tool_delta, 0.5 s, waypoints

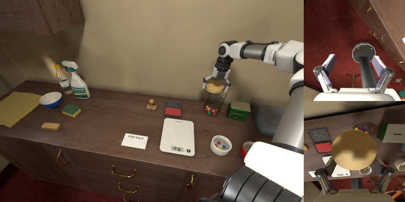R 334 466 624, -1 100 0, 96 1 -28, 95. L -494 355 195, 0 100 0, 83 0 56, 96. Camera 663, 0 66 75, 100 0 0

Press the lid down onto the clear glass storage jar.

R520534500499500503491 L500500500500500500500
